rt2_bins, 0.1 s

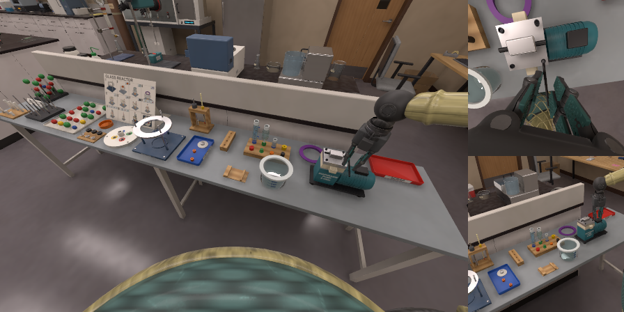R 561 -449 221, 0 0 -100, -71 -70 0, 24. Base. Head 0 46. Camera 130 -1 694, 70 0 -72, 0 -100 0

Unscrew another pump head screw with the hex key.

0 128 128 128 128 128 88 200 128 128 128 128 128
